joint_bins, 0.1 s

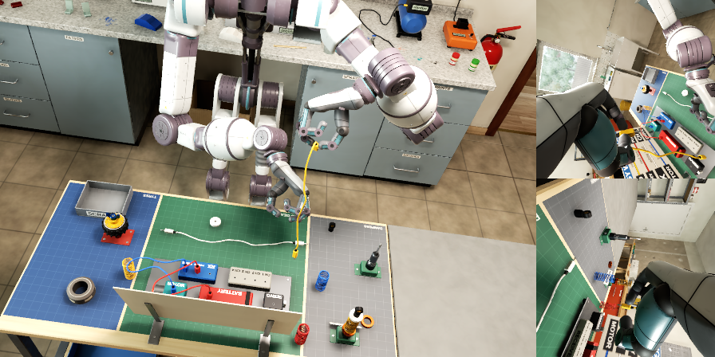R joints 33 7 -54 115 -16 -62 -31, 609 184 154, 85 -20 -48, 26 96 7, 12, tips 24 35 133, 26 81 135, 9 55 93. L joints 65 48 -18 113 96 -90 -64, 624 222 478, 56 -15 -82, 25 97 -1, 1, tips 25 -41 133, 27 -69 136, 9 -55 85. Torso joints 549. Base. Camera 1475 116 1293, -67 0 -74, -10 99 10

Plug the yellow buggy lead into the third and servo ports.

128 128 128 128 128 128 128 26 128 128 128 128 128 128 128 128 128 128 128 128 128 128 128 128 0 128 128 128 128 128 128 128 128 128 128 128 128 128
